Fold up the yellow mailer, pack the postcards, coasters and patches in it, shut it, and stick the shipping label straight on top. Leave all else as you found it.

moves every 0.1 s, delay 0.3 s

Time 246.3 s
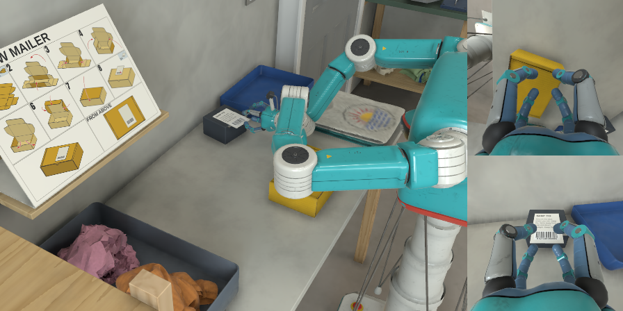C536 R516737633426526562559568543040t500473623i526500623m500527623r473500623e603677630 L542722547501600500418501443036t500524623i524500623m500475623r476500623e537673475

R489504510
R493500506
hold
hold
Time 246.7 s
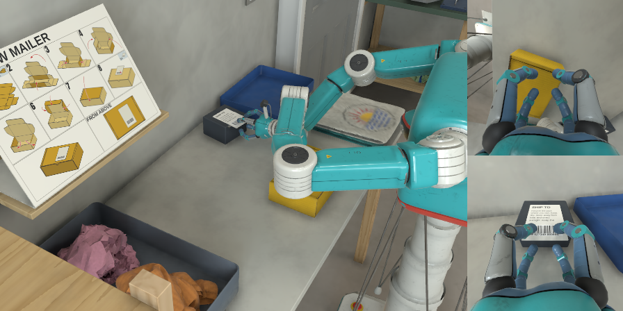C536 R512746637426526563560568542040t500473623i526500623m500527623r473500623e603687625 L542722547501600500418501443036t500524623i524500623m500475623r476500623e537673475

hold
hold
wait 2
R500498500
hold
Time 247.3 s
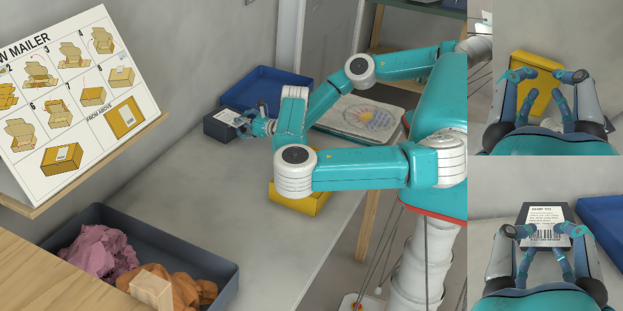C536 R510747639426526562560568542040t500473623i526500623m500527623r473500623e603688624 L542722547501600500418501443036t500524623i524500623m500475623r476500623e537673475

hold
hold
Rt500506500i495500500m500494500r506500500
hold
Rt500506500i495500500r506500500
